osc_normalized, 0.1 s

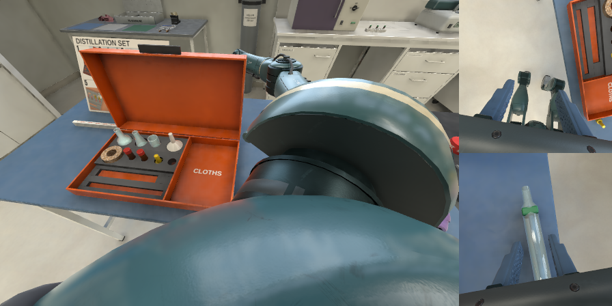R 544 -637 26, 48 15 -86, 54 -83 16, 38. L 360 104 313, 9 1 -100, 0 -100 -1, 60. Base. Head -55 50. Camera 74 -63 451, 37 -53 -77, -82 -57 0

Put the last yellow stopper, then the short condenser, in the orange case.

[0.000, 0.000, -0.006, 0.000, 0.000, 0.000, 0.31, 0.000, 0.000, 0.000, 0.000, 0.000, 0.000, -0.10, 0.000, 0.000, 0.000, 0.000, 0.000]
